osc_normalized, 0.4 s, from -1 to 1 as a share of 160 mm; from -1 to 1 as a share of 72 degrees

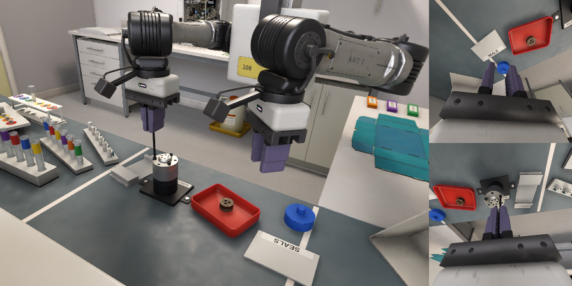R 662 -9 172, 0 0 -100, 5 -100 0, 3. L 681 247 189, 0 0 -100, -68 -73 0, 24. Base. Camera 1070 363 414, -78 -43 -46, -51 86 6

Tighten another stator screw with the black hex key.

[0.000, -0.001, -0.037, 0.002, 0.001, 0.012, 1.00, 0.000, 0.000, 0.000, 0.000, 0.000, 0.000, 0.49, 0.000, 0.000, 0.000]
